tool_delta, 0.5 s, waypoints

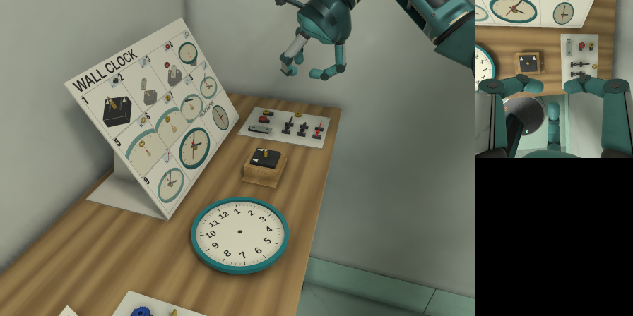R 121 276 678, -27 93 25, 76 5 65, 34, tips 0 -26 137, 22 13 136, -22 13 136. Base. Camera 1354, -1 58 81, 100 2 0

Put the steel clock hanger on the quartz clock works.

R503502504500499500501t500500500i500501500m500501500 B599500500
